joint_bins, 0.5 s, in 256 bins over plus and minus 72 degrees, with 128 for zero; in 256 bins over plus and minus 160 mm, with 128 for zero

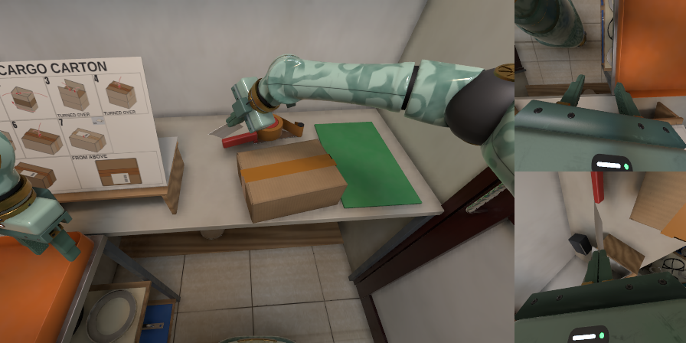R joints 95 14 -101 74 103 -43 -56, 601 64 222, 34 59 -73, -67 -39 -63, 0. L joints 44 84 -45 135 128 -119 80, 279 359 191, -17 4 -99, 17 98 1, 55. Torso joints 377. Base. Head 0 50. Camera 130 0 588, 64 0 -77, 0 -100 0

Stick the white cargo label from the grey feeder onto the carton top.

147 129 108 160 70 106 245 0 128 128 128 128 128 128 128 127 128 128 128 128 128 128
